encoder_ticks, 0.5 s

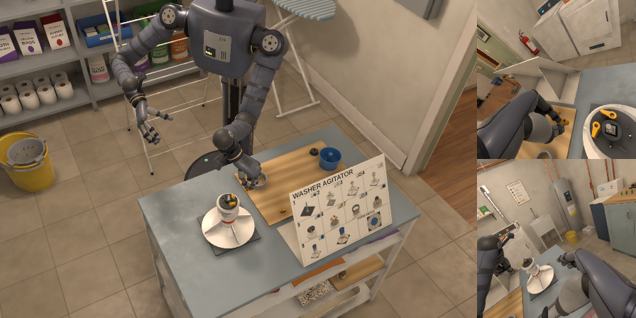R joints 32 43 -39 116 -114 41 -119, 503 -33 290, -12 87 -47, 99 13 0, 96, tips 15 -12 123, 21 106 124, 4 106 125, -13 107 122, -28 104 102. L joints 35 -4 6 90 -50 -115 67, 549 346 192, 1 1 -100, 10 -100 0, 0, tips 15 -39 125, 16 -55 126, 7 -44 66, -10 -42 59, -22 -41 53. Torso joints 784. Base. Camera 1506 731 1455, -62 -28 -73, -43 90 2
2412,2534,1603,3373,756,2520,695,96,15,-12,123,21,106,124,4,106,125,-13,107,122,-28,104,102,2450,2007,2118,3069,1480,737,2807,0,15,-39,125,16,-55,126,7,-44,66,-10,-42,59,-22,-41,53,784,0,0,2048

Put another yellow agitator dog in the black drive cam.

2411,2534,1602,3372,756,2518,694,96,15,-12,123,21,106,124,4,106,125,-13,107,122,-28,104,102,2667,1862,2273,2756,1267,740,3051,0,16,-48,123,17,-46,124,7,-44,66,-10,-41,59,-21,-41,53,785,0,0,2048
